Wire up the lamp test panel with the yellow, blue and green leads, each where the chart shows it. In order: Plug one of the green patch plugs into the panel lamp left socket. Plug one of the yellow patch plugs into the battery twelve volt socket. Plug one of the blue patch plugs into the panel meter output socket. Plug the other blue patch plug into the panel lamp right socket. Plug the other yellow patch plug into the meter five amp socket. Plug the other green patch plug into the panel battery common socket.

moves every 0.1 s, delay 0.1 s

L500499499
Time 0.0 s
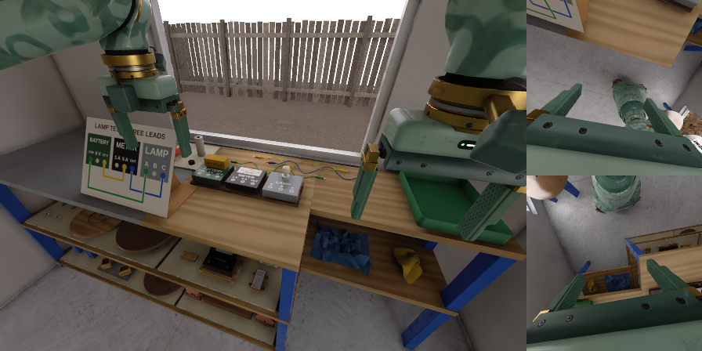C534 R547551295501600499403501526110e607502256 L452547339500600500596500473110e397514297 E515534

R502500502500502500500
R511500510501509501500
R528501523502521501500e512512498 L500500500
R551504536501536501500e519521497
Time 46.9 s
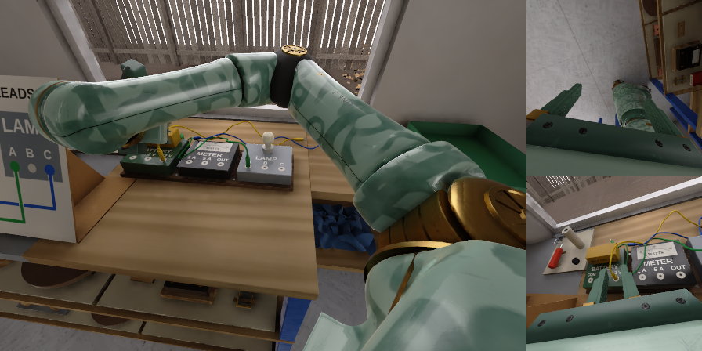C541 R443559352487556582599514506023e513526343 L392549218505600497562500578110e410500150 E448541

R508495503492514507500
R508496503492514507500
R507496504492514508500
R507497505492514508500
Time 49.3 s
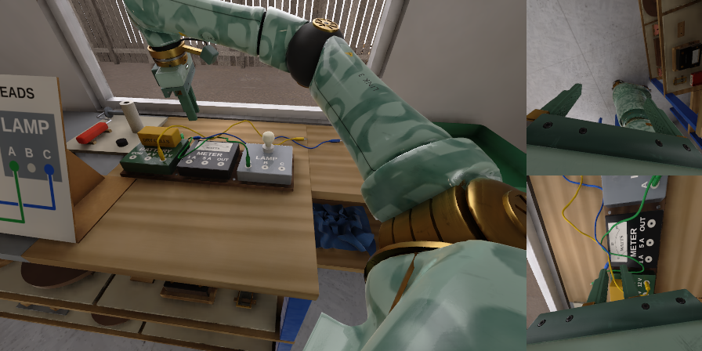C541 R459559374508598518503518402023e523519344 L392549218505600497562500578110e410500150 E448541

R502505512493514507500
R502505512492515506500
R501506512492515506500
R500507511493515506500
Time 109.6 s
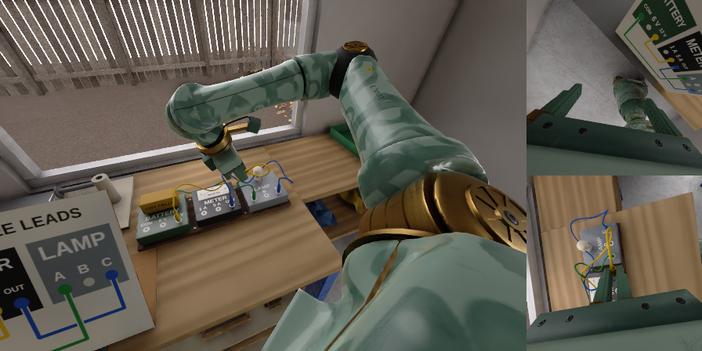C541 R489589349532589531547513413009e541527352 L376551230505600496562500578110e400504165 E448541

R493506491505486490500
R493506492506485491500
R492507493507485491500
R492506494507485491500
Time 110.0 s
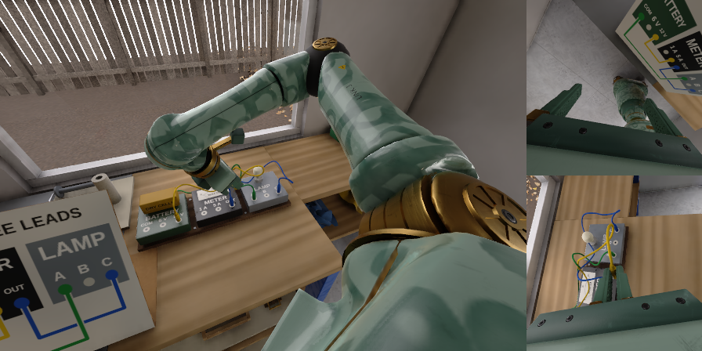C541 R486592345537581547567512427009e529526351 L376551230505600496562500578110e400504165 E448541

R492506495507485491500
R492507495507485492500
R492507495507485493500
R492507496507485493500
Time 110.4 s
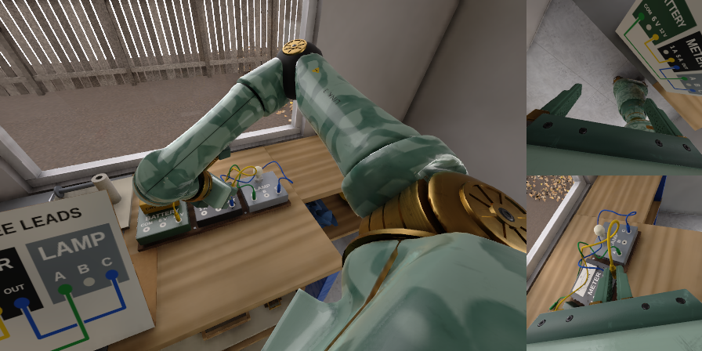C541 R482595343534570563583509445009e517526348 L376551230505600496562500578110e400504165 E448541

R492507496507485493500
R492507496507485494500
R491507497508484495500e483510494
R490509497508483495500e485513495
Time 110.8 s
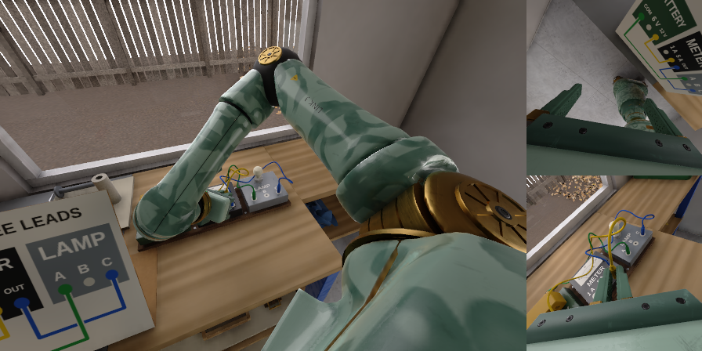C541 R478599341524559577594505467009e508528345 L376551230505600496562500578110e400504165 E448541

R489511498507484496500
R488514499507486497500
R487518501506488497500e486516494
R487518506504491498500e494517498
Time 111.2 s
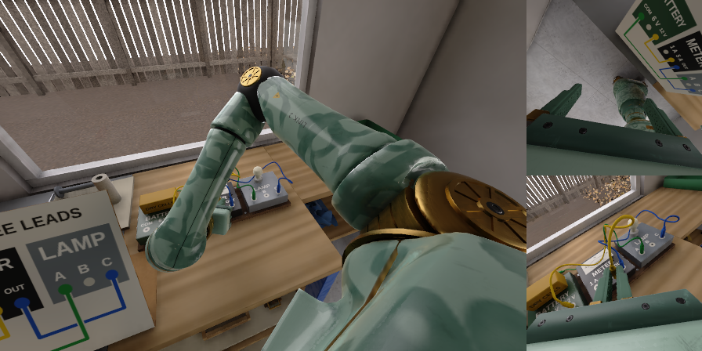C541 R473605341508549587599502489009e502534343 L376551230505600496562500578110e400504165 E448541

R490516512502495499500
R496511516
R499505516500499500500
R500502512
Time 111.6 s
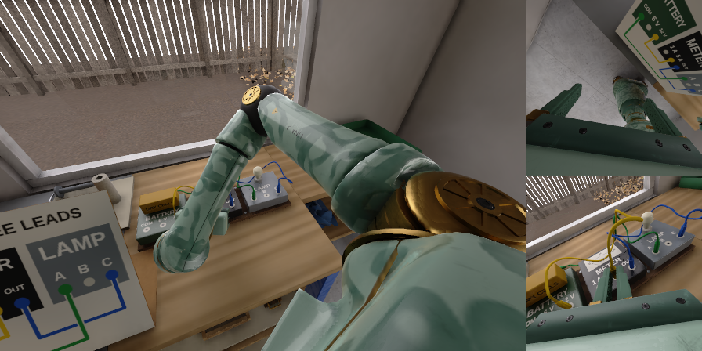C541 R469611346504547588600500496009e502542344 L376551230505600496562500578110e400504165 E448541

R501500507
R501500503
hold
hold
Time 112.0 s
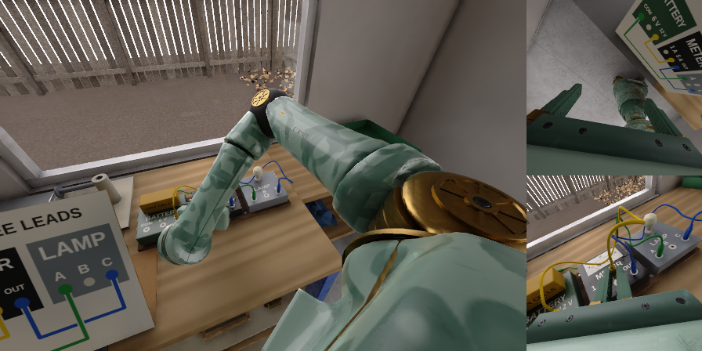C541 R469611349503547588600500496009e506544346 L376551230505600496562500578110e400504165 E448541

hold
R500500500
R500502500
R501504501501500500500
R501505501
R500506500
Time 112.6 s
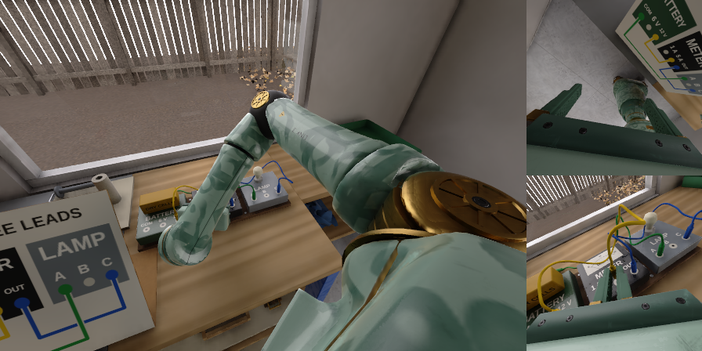C541 R469612349503546589600500496009e506545346 L376551230505600496562500578110e400504165 E448541

R500506500
R501505500
R501505500
R501504500
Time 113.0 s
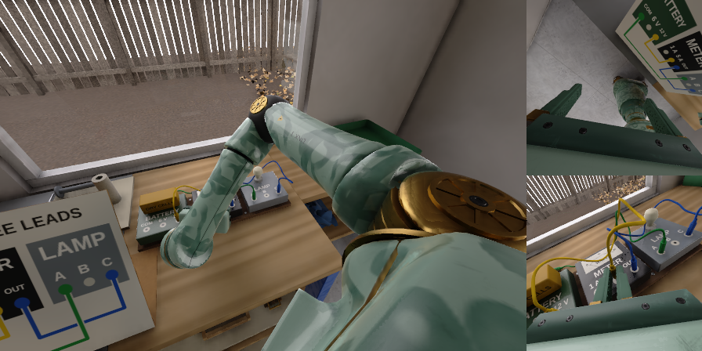C541 R469615349503546589600500497009e506547345 L376551230505600496562500578110e400504165 E448541

R501503500
R501503500
hold
hold
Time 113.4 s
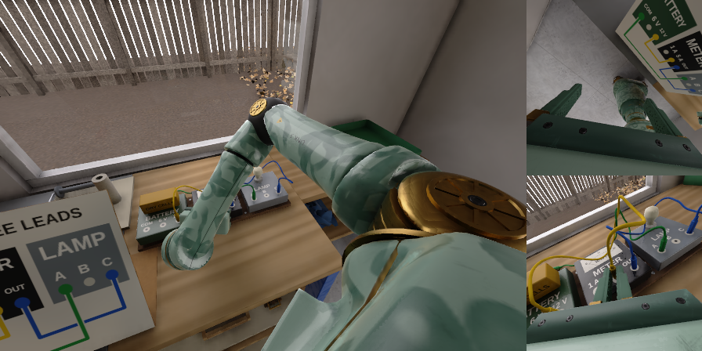C541 R469616349503546589600500497009e506548345 L376551230505600496562500578110e400504165 E448541

R501503500
R501506500500500500500
R501508500501500500500
R501510500
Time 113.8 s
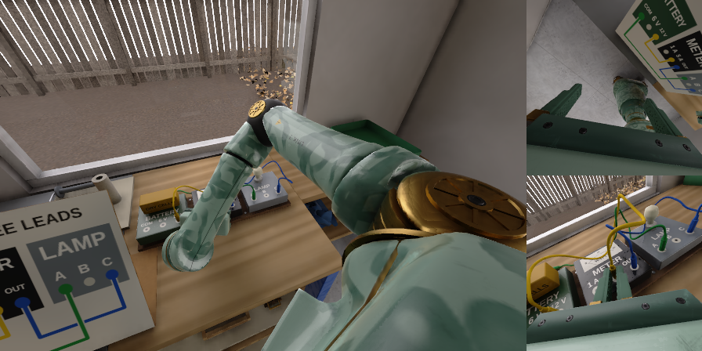C541 R469617350503544590600501497009e505549345 L376551231505600496562500578110e400504165 E448541

R501511501
R501511501499501500500
hold
R501511501497500500500
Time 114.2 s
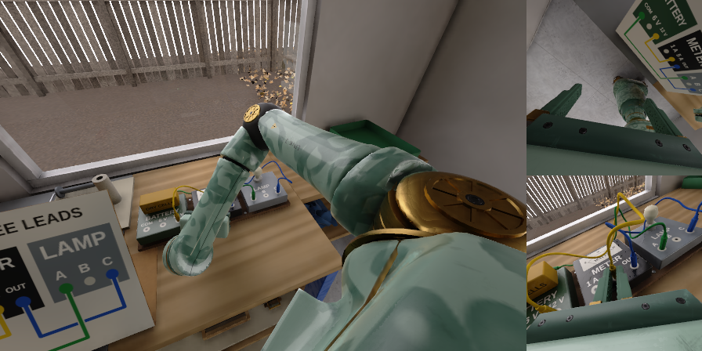C540 R468618350503541591600500496009e503550345 L376551231505600497562500578110e400504166 E448541

R501508500
R502504500
R501501500e508502505
R501498500e507501504
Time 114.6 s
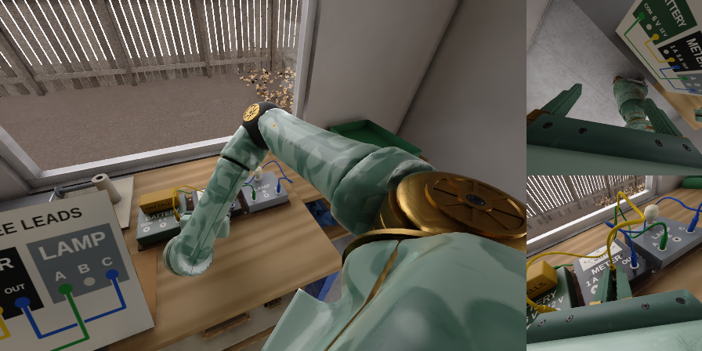C541 R469618349503543590600500496009e504550344 L376551230505600496562500578110e400504165 E448541

R501497500
hold
hold
hold
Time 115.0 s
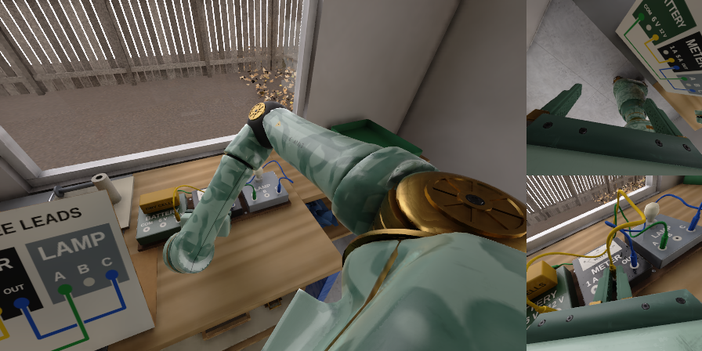C541 R469618349503545589600500496009e505550345 L376551230505600496562500578110e401504165 E448541

R501497500501500500514
hold
hold
hold
R499499498
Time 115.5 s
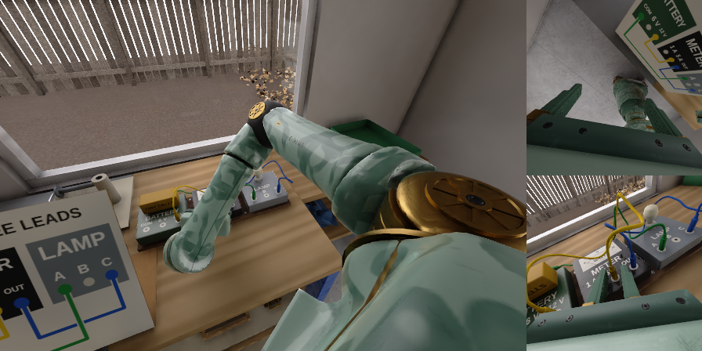C541 R469617349503544590600500497023e505550345 L376551230505600496562500578110e400504165 E448541

R500497496
R500493492
R500488487
R500480486
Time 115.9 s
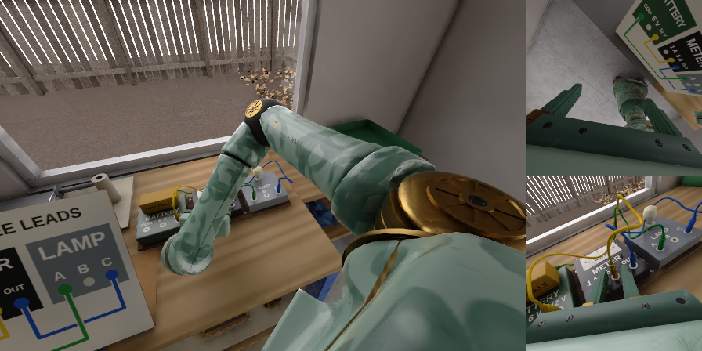C541 R469616348503544590600500497023e503548344 L376551230505600496562500578110e400504165 E448541

R500472489
R500472493
R501479496
R501488498
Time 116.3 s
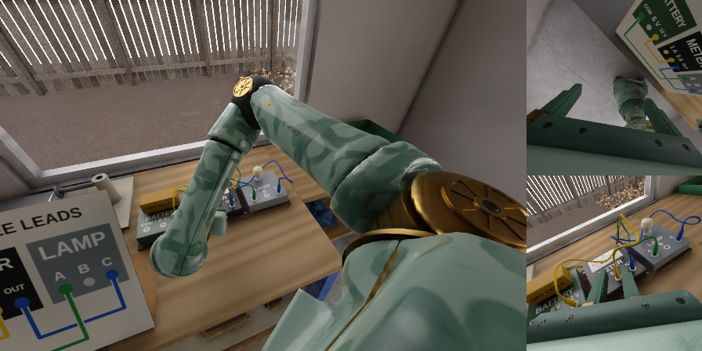C541 R469605343503544590600500497023e499536341 L376551230505600496562500578110e400504165 E448541

R500495499
hold
hold
hold
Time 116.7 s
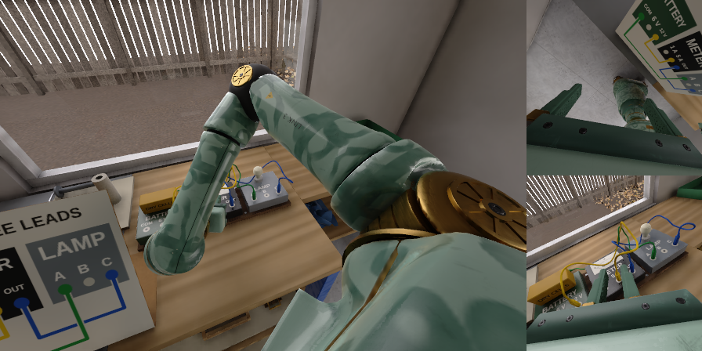C541 R469602342503544590600500496023e499533341 L376551230505600496562500578110e400504165 E448541

R501496500499501501500
R500490501498501503500e510497506
R500481502496502505500
R500474502494503508500
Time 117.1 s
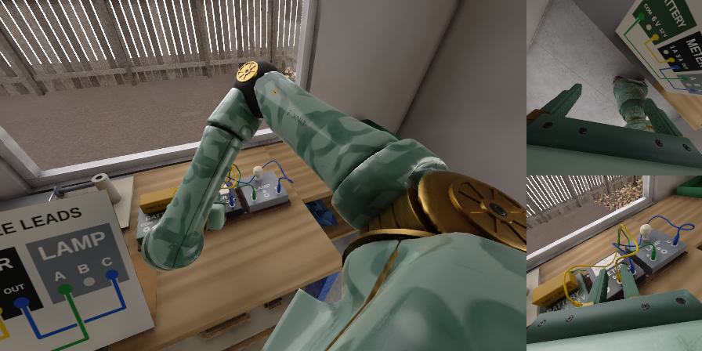C541 R469599343503546589600503495023e501532342 L376551230505600496562500578110e400504165 E448541

R498468503492504510500
R496465504490504511500e531479509
R494466505490505512500
R492470504491505512500
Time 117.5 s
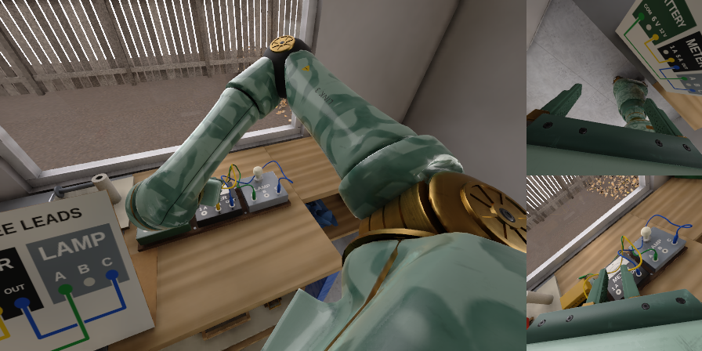C541 R467586345500558582598517488023e512525346 L376551231505600496562500578110e400504165 E448541

R489475505491505512500
R487477507490506512500
R487480507490506512500
R485483507491506512500
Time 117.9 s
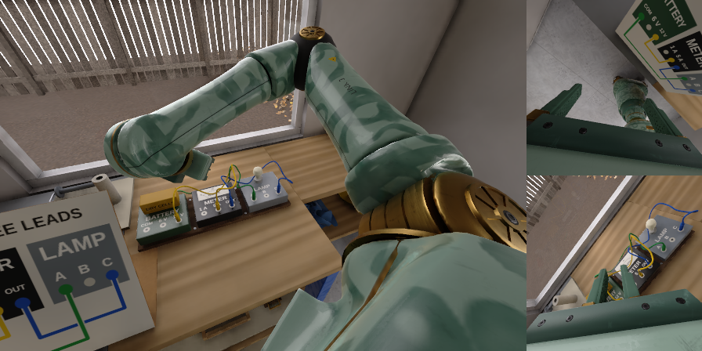C541 R461574347495570571591533474023e523522349 L376551231505600496562500578110e400504165 E448541

R483487507491507511500
R482490508490507511500
R482493508490506511500
R481496509490507510500
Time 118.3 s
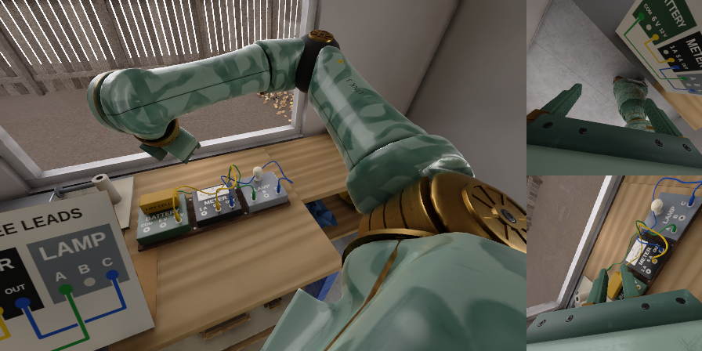C541 R454570350491578562582541461023e524523349 L376551231505600496562500578110e400504165 E448541

R480499509490507510500
R479501509490507510500e495514502
R480505509489507510500
R479507509489507510503
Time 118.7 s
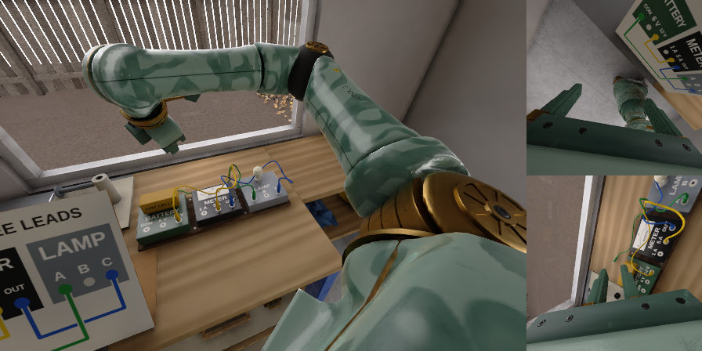C541 R446570354485585550571545445023e522527350 L376551230505600496562500578110e400504165 E448541

R479508509489507509500
R480511509489507509500
R480515510488507509500
R480517510488506509500
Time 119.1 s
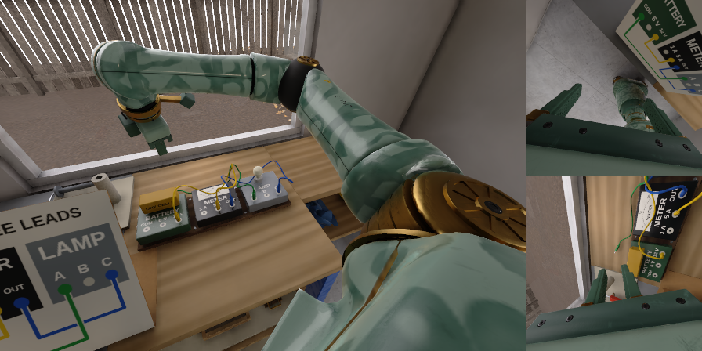C541 R436574358479590537558542430026e519533350 L376551230505600496562500578110e400504165 E448541

R481519510488506509500
R482520510488506508500
R483522510487506508500
R484524510487506509500
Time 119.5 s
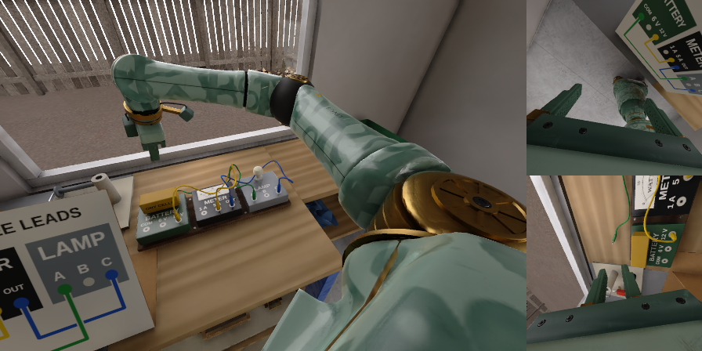C541 R428583363470593522546534418026e516540350 L376551230505600496562500578110e400504165 E448541

R485527511487506509500
R487528511487505509500
R489530510487505508500
R491533511488504508500
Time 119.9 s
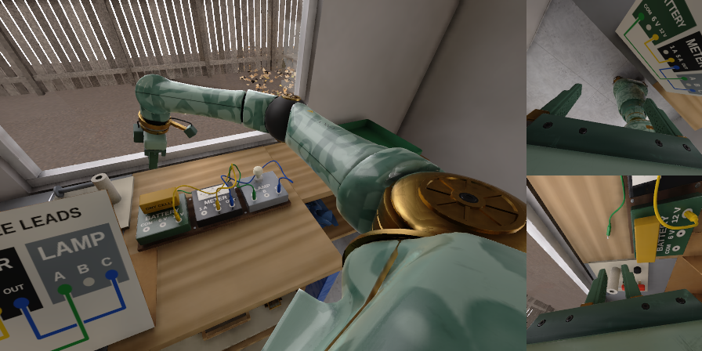C541 R421595368460592506534521408026e514548349 L376551230505600496562500578110e400504165 E448541

R493537512491503507500
R495539513494503505500
R498537513497502502500
R500532510499500501500
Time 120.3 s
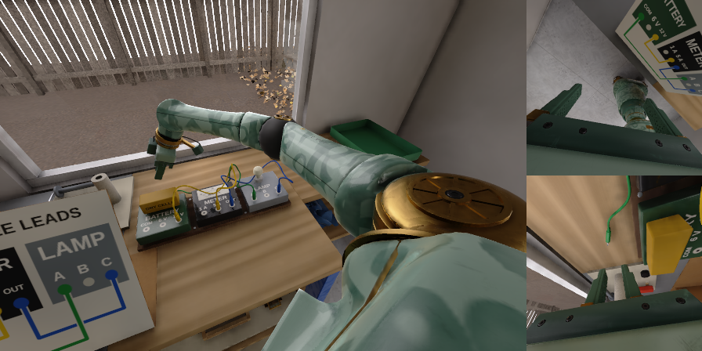C541 R418611373453588496528511405026e511558346 L376551230505600496562500578110e400504165 E448541

R501522506
R502514504
hold
R501501500
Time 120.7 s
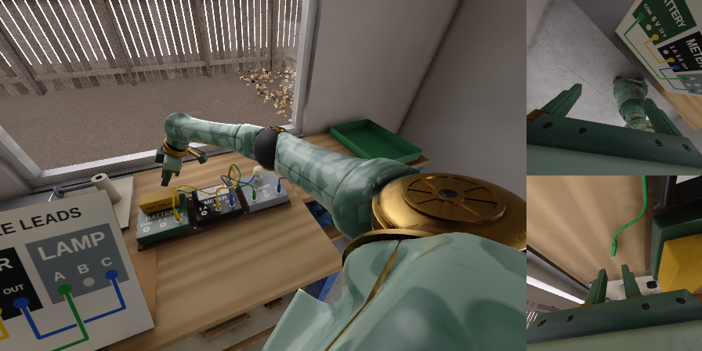C541 R419620376452588495529511405026e508563343 L376551230505600496562500578110e400504165 E448541

hold
hold
R501503500498501500500
R501507500497503499500
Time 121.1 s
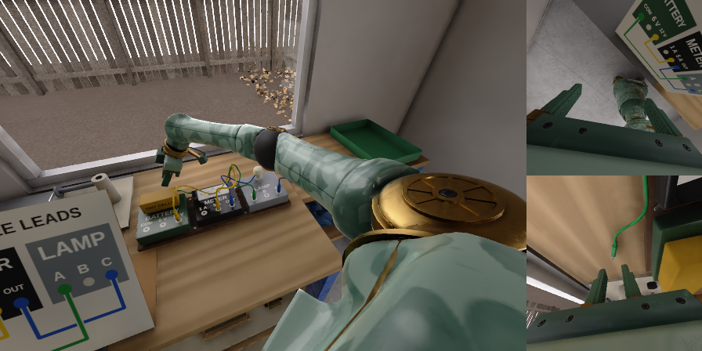C541 R419620376452588495528510405026e508563343 L376551230505600496562500578110e400504165 E448541

R502513500495504499500
R502518500493505498500
R502519500494504499500
R501517499497503499500
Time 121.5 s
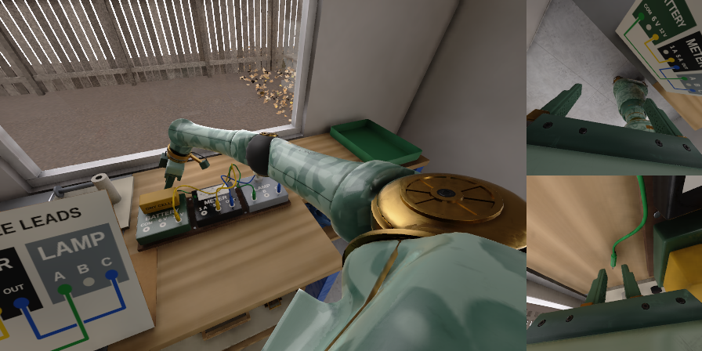C541 R419626377454588491523502403026e504565341 L376551230505600496562500578110e400504165 E448541

R501514500
R500510500
R500506500
R500505500
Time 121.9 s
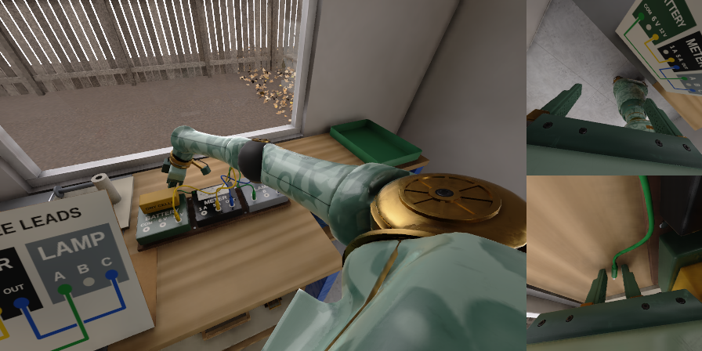C541 R419631377454588490521500402026e499567338 L376551230505600496562500578110e400504165 E448541

hold
R500505500500500500474
hold
R500505500
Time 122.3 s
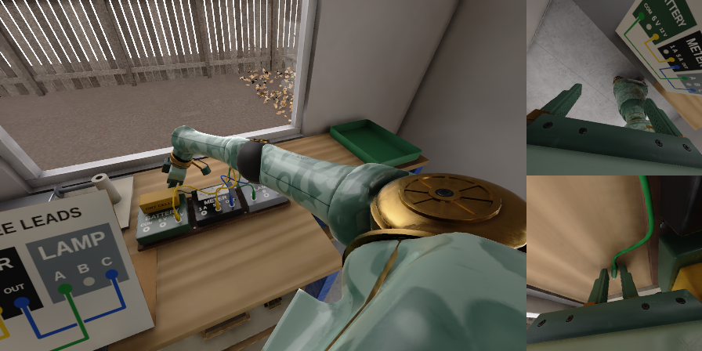C541 R419631377453588490521500402010e499567338 L376551230505600496562500578110e400504165 E448541

hold
hold
hold
R500502500
R500498500
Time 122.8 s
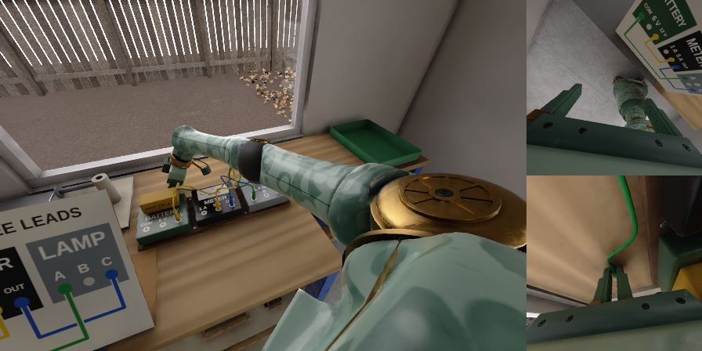C541 R419631377454588490521500402010e499567338 L376551230505600496562500578110e400504165 E448541

R499490500501499500500
R499480500502499500500
R498472500503497499500e504485507
R497469501505495498500
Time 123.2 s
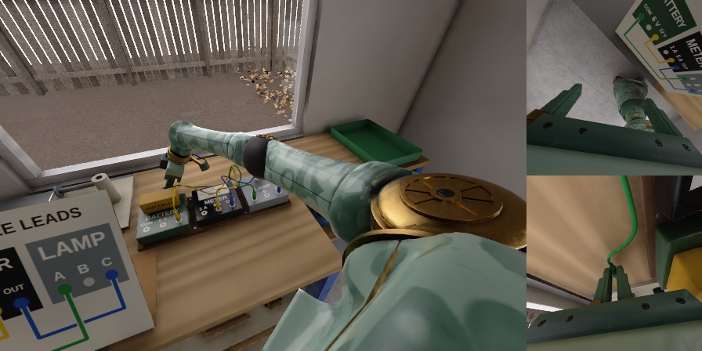C541 R419626377454588491522502402010e502566339 L376551230505600496562500578110e400504165 E448541

R496470501508492497500
R496473501510490496500
R496474501512489496500
R497476499513488496500
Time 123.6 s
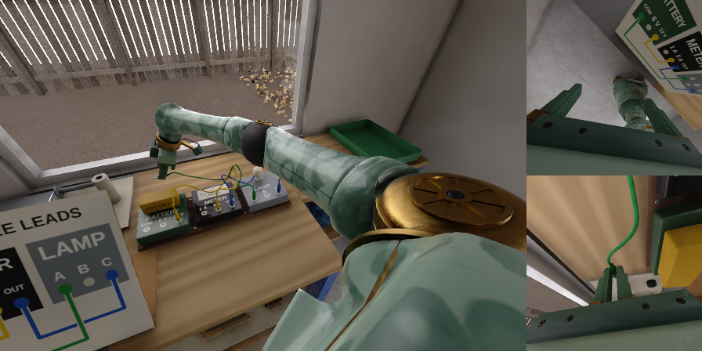C541 R417614378459591497534513407010e501558341 L376551230505600496562500578110e400504165 E448541

R498478498513488496500
R498479497513488496500
R498481496513489496500
R499482495513489496500
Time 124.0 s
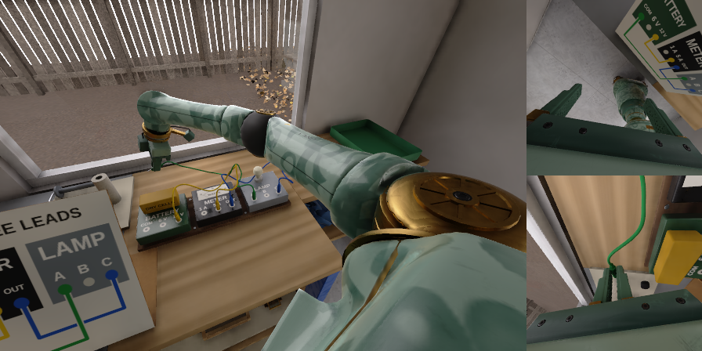C541 R416604377464593509552528419010e502553342 L376551230505600496562500578110e400504165 E448541

R499483494513488497500
R499484493514488497500e506490504
R500486493514489497500
R500487492513489497500
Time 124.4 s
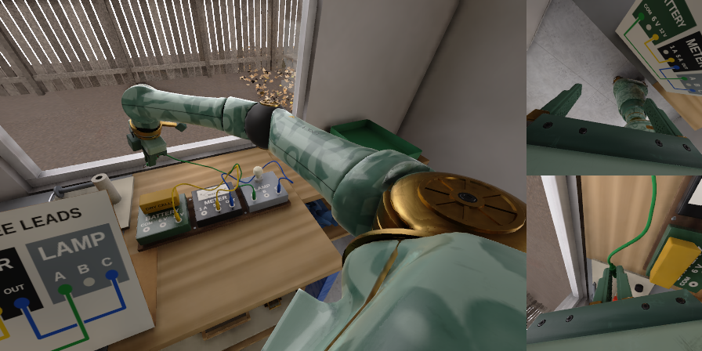C541 R415597374466591522566540437010e504550344 L376551230505600496562500578110e400504165 E448541

R500489491512488497500
R500490491512489498500
R501491490512489498500
R502492489512489498500
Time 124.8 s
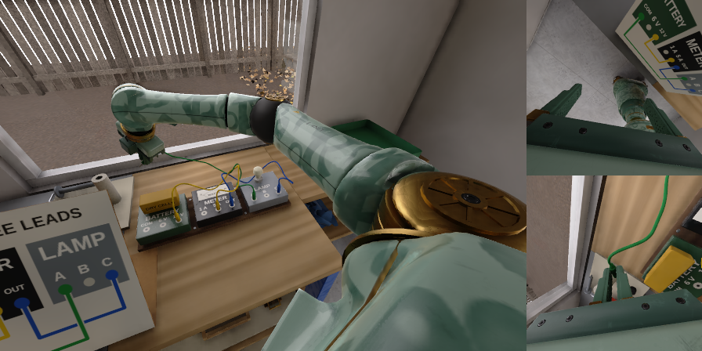C541 R415593370464587533577548458010e507548346 L376551230505600496562500578110e400504165 E448541

R502493489513489498500
R501494489513488498500
R501495488512488498500
R502496487512488498500
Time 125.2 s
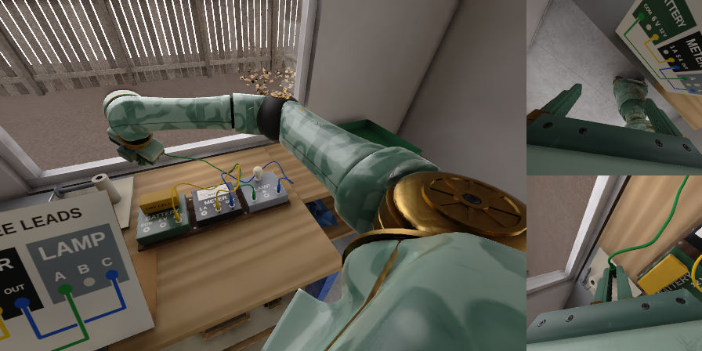C541 R416590366460581543584551482010e510547347 L376551230505600496562500578110e400504165 E448541

R503497487512488498500
R503498487512487498500
R502500486512487498500
R502501486513487499500
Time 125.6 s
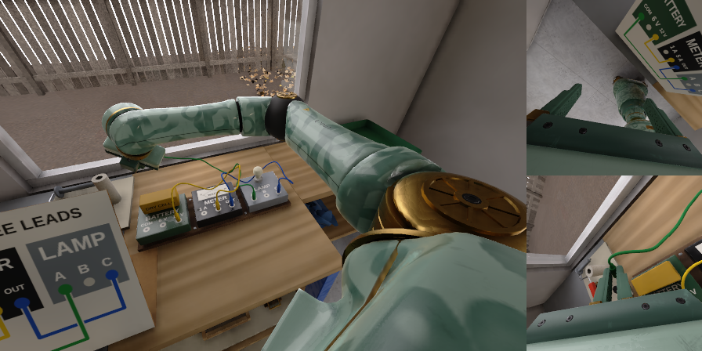C541 R417589360453574549586550508010e513547349 L376551230505600496562500578110e400504165 E448541

R503502486513487499500
R504503485512487498500
R504504485512487498500e506500502
R504504485512487498500
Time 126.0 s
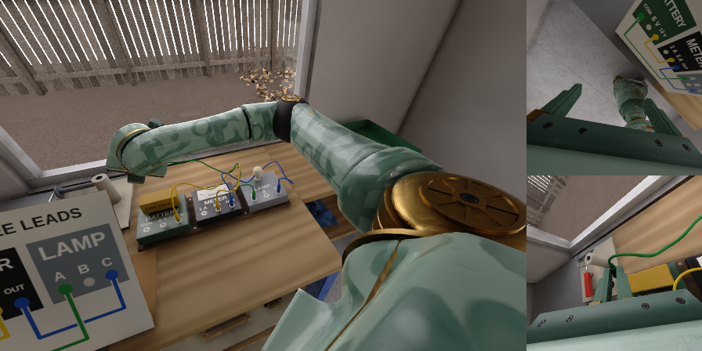C541 R418591353443564552582543537010e517549350 L376551230505600496562500578110e400504165 E448541

R504505485511487497500
R504507485511487497500
R504508485511487498500
R504509485511487498500
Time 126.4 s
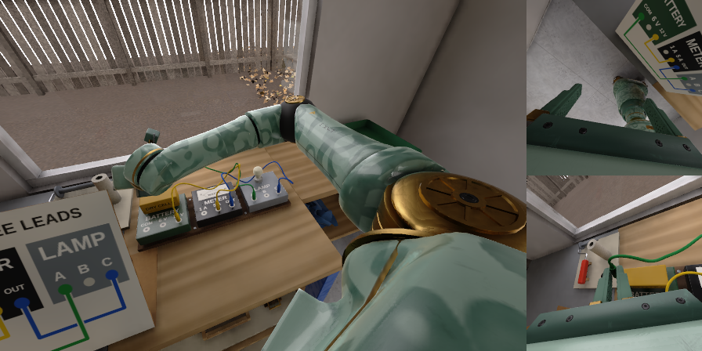C541 R420593347436558550575533557010e519550350 L376551230505600496562500578110e400504165 E448541

R505510485511487497500
R505510485511488497500
R505512485511488497500
R505513485511487497500
